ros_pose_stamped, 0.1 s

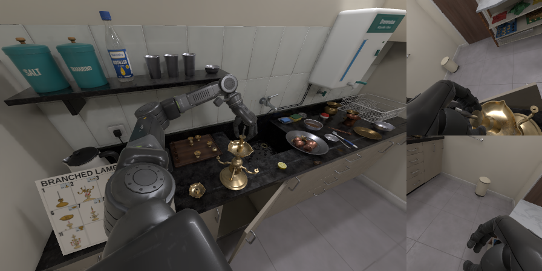R 96 -732 221, 9 32 -94, 96 -27 0, 19, tips 15 30 124, 23 64 125, 7 64 125, -10 40 66, -22 39 59. L 427 368 301, 0 0 -100, -41 91 0, 23, tips 16 -28 124, 24 -65 126, 6 -66 125, -10 -42 57, -22 -41 52. Base. Head 57 38. Camera 35 72 665, 43 66 -62, 84 -54 0
right_pose: {position: {x: 0.0957, y: -0.7320, z: 0.2214}, orientation: {x: -0.787, y: -0.594, z: -0.135, w: 0.101}}
right_gripper: {position: 0.0193}
right_thumb: {thumb_x: 0.0151, thumb_y: 0.0298, thumb_z: 0.1238}
right_index: {index_x: 0.0232, index_y: 0.0641, index_z: 0.1252}
right_middle: {middle_x: 0.0065, middle_y: 0.0641, middle_z: 0.1255}
right_ring: {ring_x: -0.0101, ring_y: 0.0403, ring_z: 0.0658}
right_little: {little_x: -0.0218, little_y: 0.0394, little_z: 0.0594}
left_pose: {position: {x: 0.4268, y: 0.3676, z: 0.3014}, orientation: {x: 0.210, y: -0.978, z: 0.000, w: 0.001}}
left_gripper: {position: 0.0225}
left_thumb: {thumb_x: 0.0162, thumb_y: -0.0281, thumb_z: 0.1241}
left_index: {index_x: 0.0240, index_y: -0.0654, index_z: 0.1258}
left_middle: {middle_x: 0.0062, middle_y: -0.0658, middle_z: 0.1249}
left_ring: {ring_x: -0.0103, ring_y: -0.0418, ring_z: 0.0575}
left_little: {little_x: -0.0216, little_y: -0.0413, little_z: 0.0517}
base: {forward: 0.0000, left: 0.0000, turn_left: 0.000}
head: {pan: 0.998, tilt: 0.663}

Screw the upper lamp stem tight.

right_pose: {position: {x: 0.0962, y: -0.7323, z: 0.2212}, orientation: {x: -0.787, y: -0.594, z: -0.135, w: 0.101}}
right_thumb: {thumb_x: 0.0152, thumb_y: 0.0298, thumb_z: 0.1238}
right_index: {index_x: 0.0232, index_y: 0.0633, index_z: 0.1253}
right_middle: {middle_x: 0.0063, middle_y: 0.0640, middle_z: 0.1247}
right_ring: {ring_x: -0.0102, ring_y: 0.0403, ring_z: 0.0654}
right_little: {little_x: -0.0216, little_y: 0.0387, little_z: 0.0587}
left_pose: {position: {x: 0.4268, y: 0.3671, z: 0.3016}, orientation: {x: 0.408, y: -0.913, z: 0.003, w: 0.003}}
left_gripper: {position: 0.0226}
left_thumb: {thumb_x: 0.0160, thumb_y: -0.0278, thumb_z: 0.1241}
left_index: {index_x: 0.0239, index_y: -0.0653, index_z: 0.1258}
left_middle: {middle_x: 0.0061, middle_y: -0.0660, middle_z: 0.1248}
left_ring: {ring_x: -0.0104, ring_y: -0.0419, ring_z: 0.0576}
left_little: {little_x: -0.0209, little_y: -0.0404, little_z: 0.0525}
base: {forward: 0.0000, left: -0.0001, turn_left: 0.000}
